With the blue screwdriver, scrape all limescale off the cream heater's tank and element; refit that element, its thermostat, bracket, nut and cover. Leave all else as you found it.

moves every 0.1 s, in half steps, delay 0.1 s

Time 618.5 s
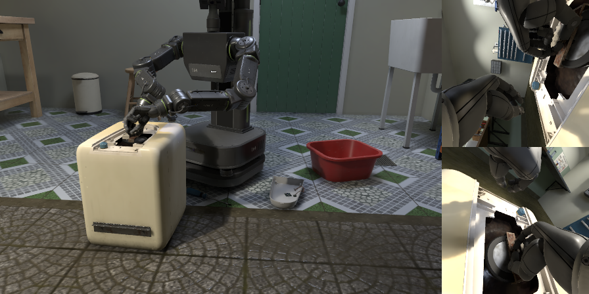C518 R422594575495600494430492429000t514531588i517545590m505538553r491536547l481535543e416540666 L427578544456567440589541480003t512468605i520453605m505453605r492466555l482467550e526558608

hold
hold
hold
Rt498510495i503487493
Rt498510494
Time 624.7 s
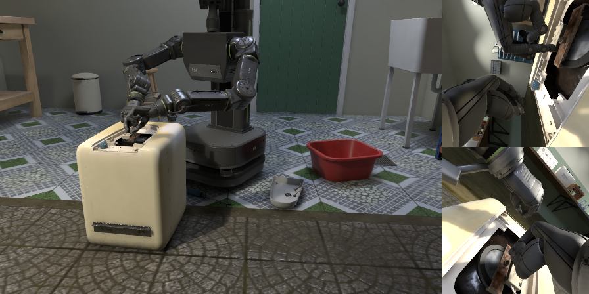C518 R423587572497598483487483402000t518537567i514541605m505537562r492534555l481532550e403538674 L426578544456567440589541480003t512468605i520453605m505453605r492466555l482467550e526558608

R502518498
hold
hold
hold
hold
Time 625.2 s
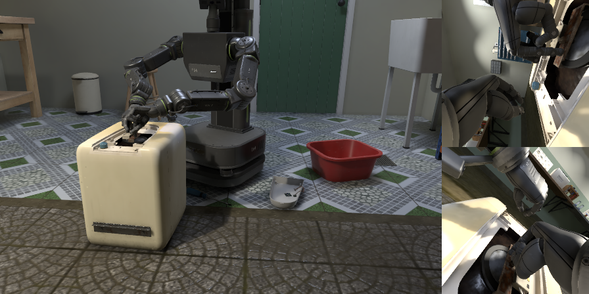C518 R424590571497598479485479403000t517537567i514540605m505537562r492534555l481532550e404541674 L426578544456567440589541480003t512468605i520453605m505453605r492466555l482467550e526558608

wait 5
R503498508
R504498515
R500498518
R492500517
R484500512e487494509
R481500508
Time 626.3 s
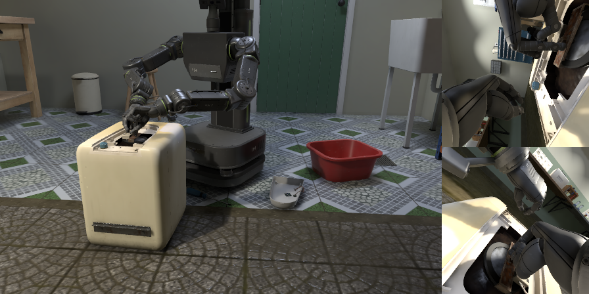C518 R423590574497598479485479403000t517537567i514540605m505537562r492534555l481532550e403541675 L426578544456567440589541480003t512468605i520453605m505453605r492466555l482467550e526558608

R480498502
R480498498
R487498490
R500498486i500498499
R514498487
